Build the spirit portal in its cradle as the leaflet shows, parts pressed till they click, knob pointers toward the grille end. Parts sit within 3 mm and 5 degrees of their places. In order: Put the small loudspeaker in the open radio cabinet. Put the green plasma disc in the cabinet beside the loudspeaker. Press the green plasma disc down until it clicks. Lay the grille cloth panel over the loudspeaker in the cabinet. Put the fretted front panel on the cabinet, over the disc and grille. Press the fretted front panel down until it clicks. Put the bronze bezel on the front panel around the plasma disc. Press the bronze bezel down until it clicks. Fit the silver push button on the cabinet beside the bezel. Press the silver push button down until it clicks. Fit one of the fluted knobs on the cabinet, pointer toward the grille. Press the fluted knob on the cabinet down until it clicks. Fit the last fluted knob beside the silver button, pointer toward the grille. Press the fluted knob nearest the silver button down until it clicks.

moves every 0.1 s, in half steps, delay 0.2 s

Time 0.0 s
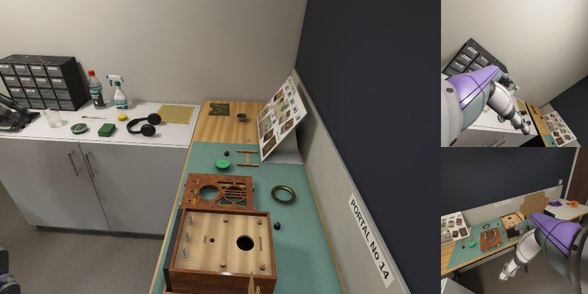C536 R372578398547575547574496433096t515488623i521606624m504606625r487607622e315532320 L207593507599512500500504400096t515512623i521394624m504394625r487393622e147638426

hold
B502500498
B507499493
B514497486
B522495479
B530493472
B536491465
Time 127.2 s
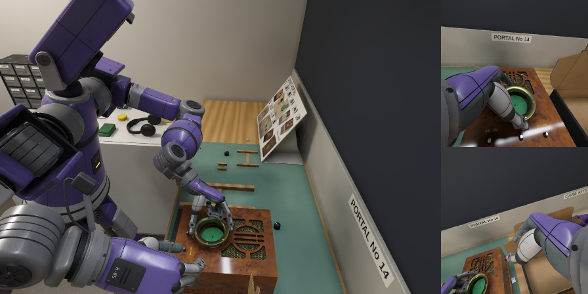C536 R489595307539571559583500444018t515524625i515569626m506544574r490540566e381595286 L498643356507579439401500489062t516507624i515404625m507455562r490457556e474613457

L500502500
L502506500
L504508499
L504510499
L502508500
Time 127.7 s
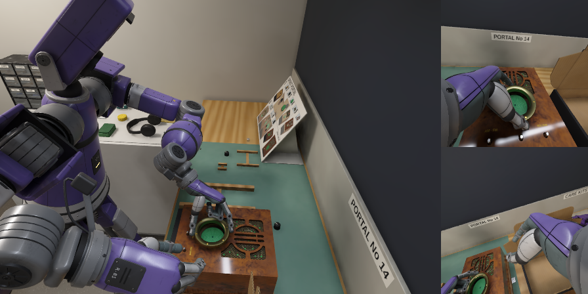C536 R489595307539571559583500444018t515524625i515569626m506544574r490540566e381595286 L498644356507579439401500489062t516507624i515404625m507455562r490457556e474614457

L500506500
L500504500
L500506500
L500506500t500477502
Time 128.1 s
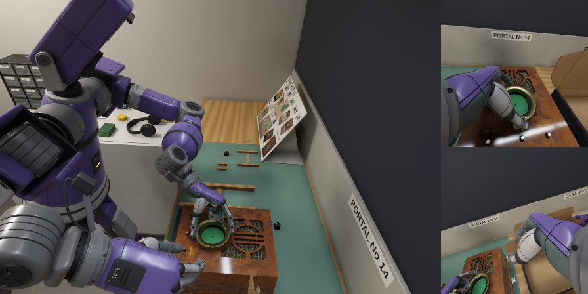C536 R489595307539571559583500444018t515524625i515569626m506544574r490540566e381595286 L498645356507579439401500489062t516507624i515404625m507455562r490457556e474615457

L500508500
L500508500500500500500
L500500500
hold
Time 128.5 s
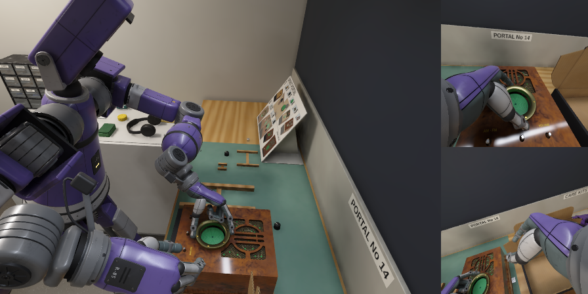C536 R488595307539571559583500444018t515524625i515569626m506544574r490540566e381595286 L498646356507579439401500489062t516507624i515404625m507455562r490457556e474615457

hold
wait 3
Lt499486502i500514501
Lt500498500i500502500
Lt500501500i500499500
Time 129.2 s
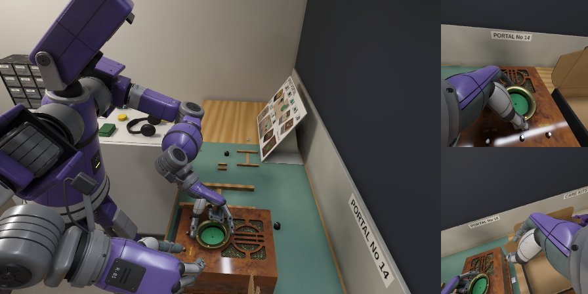C536 R489595307539571559583500444018t515524625i515569626m506544574r490540566e381595286 L498646356507579439401500489064t515508624i515403625m507455562r490457556e474615457

Lt500501500i500499500
Lt500501500i500498500
Lt500501500
hold
Li500499500m500500502r500501501
L500496500t500497501m500501506r500501505
L500488500m500502507r500501505
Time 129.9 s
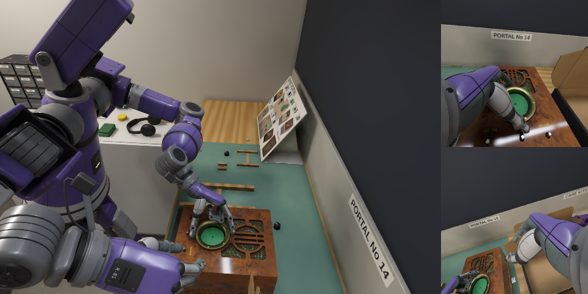C536 R489595307539571559583500444018t515524625i515569626m506544574r490540566e381595286 L498646356507579439401500489067t515510624i515400625m507455562r490457556e474615457

L500484500i500500501m500501507r500501505
L500490500m500500505r500501505
L500496500m500500504r500501504
Lr500501503
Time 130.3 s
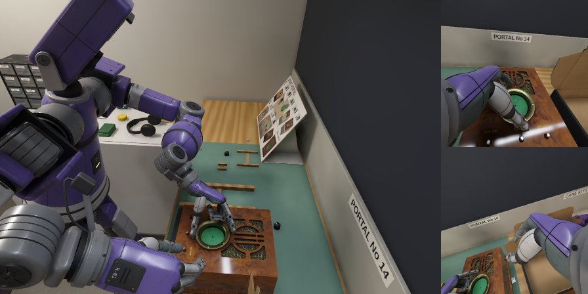C536 R489595307539571559583500444018t515524625i515569626m506544574r490540566e381595286 L498644356507579439401500489064t515507624i515399625m507457571r490459562e474615457

hold
L500498500504502501500t500496500i500503500
L500496498512510500500t500491500i500509500
L501492496523516498500t500489500i500511500
L501492494531520498500t500499500i500501500
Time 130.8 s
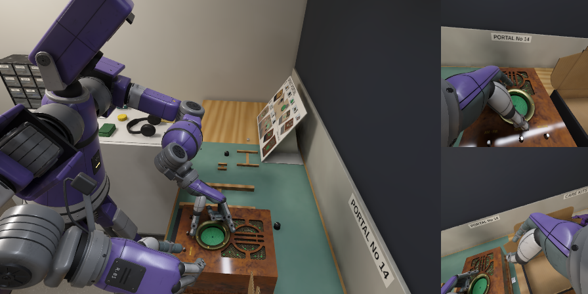C536 R489595307539571559583500444018t515524625i515569626m506544574r490540566e381595286 L498643356507579440401500489062t515506625i515400626m507457574r490460566e474614457

L501490494533522499500t500492500i500508500m500500499r500500499
L501490496533522500500t500498500i500503500m499499501r500500501e509450473
L500490498529520500500t500496500i500504500m499500500r499500500
L500492498522516500500t500502500i500499500m500500501r500500501
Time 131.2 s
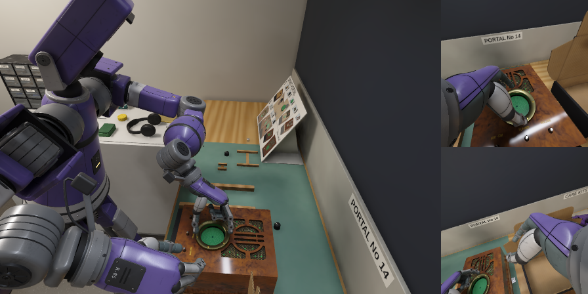C536 R489595307539571559583500444018t515524625i515569626m506544574r490540566e381595286 L498642355500590456400502503050t515498625i515409626m507457573r490460566e476606453

L498496498516510501500t499498500i500503500
L500498498508504500500t500490500i501512500m500500498r500500498
Lt500481499i501519499m500500497r500500497
Lt500503500i500496500m500500501r500500501
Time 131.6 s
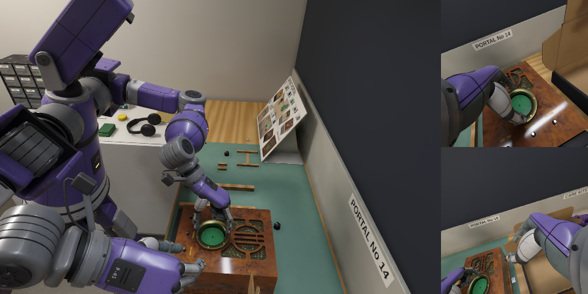C536 R489595307539571559583500444018t515524625i515569626m506544574r490540566e381595286 L498641355496596472401500515045t515495625i515413626m506457574r490460566e477599449

Li499488500m500500502r500500502
Lt500512500
hold
L500502500
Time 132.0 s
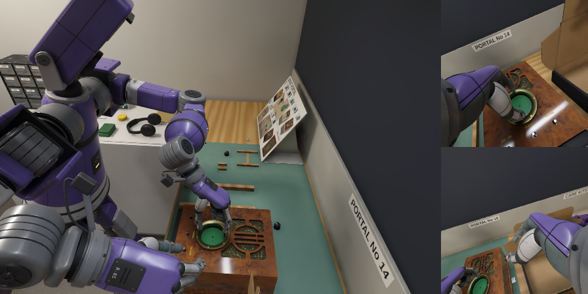C536 R489595307539571559583500444018t515524625i515569626m506544574r490540566e381595286 L498641355496596473401500515038t515490625i515417626m506457574r490460566e477599448

L502506498
L502512498
L502514498
L500516500
